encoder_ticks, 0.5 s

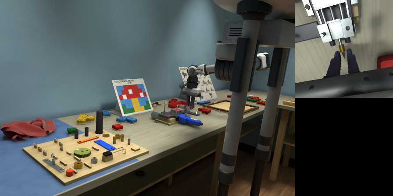R joints 90 96 -102 111 -89 76 -74, 616 -269 57, 0 0 -100, 100 8 0, 16. Torso joints 616. Base. Camera -254 925 397, 71 -68 -20, -68 -73 7
3070,3135,884,3312,1033,2918,1208,16,616,0,0,2048

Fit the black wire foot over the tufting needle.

3075,3155,910,3317,1061,2935,1206,18,616,0,0,2048
